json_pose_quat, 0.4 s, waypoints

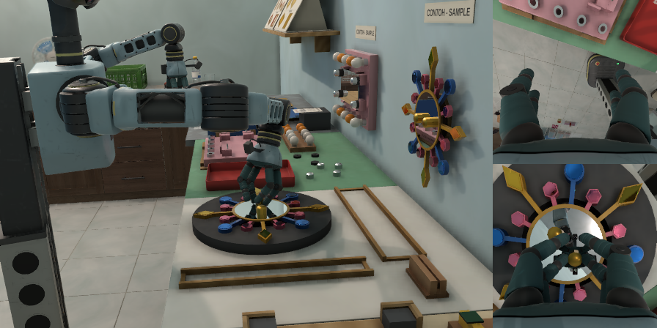R 438 -190 61, -35 -24 -91, -57 82 0, 14, tips 19 -15 131, 19 15 131, -19 17 131, -19 -17 131. L 383 395 227, 0 0 -100, 0 -100 0, 112, tips 19 66 131, 19 -66 131, -19 -66 131, -19 66 131. Base. Camera 53 -1240 488, 31 90 -29, 94 -34 -4
{"right": {"position": [0.438, -0.190, 0.061], "rotation": [0.207, 0.290, -0.932, 0.064], "gripper": 0.014, "thumb": [0.019, -0.015, 0.131], "index": [0.019, 0.015, 0.131], "middle": [-0.019, 0.017, 0.131], "ring": [-0.019, -0.017, 0.131]}, "left": {"position": [0.383, 0.395, 0.227], "rotation": [0.001, 1.000, -0.001, -0.001], "gripper": 0.112, "thumb": [0.019, 0.066, 0.131], "index": [0.019, -0.066, 0.131], "middle": [-0.019, -0.066, 0.131], "ring": [-0.019, 0.066, 0.131]}, "base": [0.000, 0.000, 0.000]}

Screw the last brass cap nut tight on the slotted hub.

{"right": {"position": [0.435, -0.183, 0.061], "rotation": [0.217, 0.026, -0.976, 0.006], "index": [0.019, 0.016, 0.131], "middle": [-0.019, 0.004, 0.126], "ring": [-0.019, -0.005, 0.127]}, "left": {"rotation": [0.000, 1.000, -0.001, 0.000]}}
